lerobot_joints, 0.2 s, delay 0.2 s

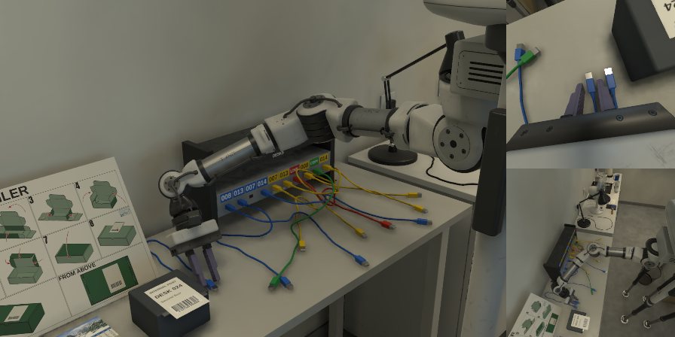R joints 7 85 -113 66 -53 84 57, 671 273 779, -56 6 -82, 10 100 1, 24. Torso joints 665. Camera -183 848 1457, 71 -60 -38, -65 -76 -3
{"j1.pos": 6.6, "j2.pos": 85.4, "j3.pos": -113.5, "j4.pos": 66.4, "j5.pos": -53.3, "j6.pos": 83.5, "j7.pos": 56.9, "grip.pos": 22, "t1.pos": 665.3}

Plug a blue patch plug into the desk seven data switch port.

{"j1.pos": 6.6, "j2.pos": 85.4, "j3.pos": -113.5, "j4.pos": 66.5, "j5.pos": -53.3, "j6.pos": 83.5, "j7.pos": 56.9, "grip.pos": 0, "t1.pos": 665.4}
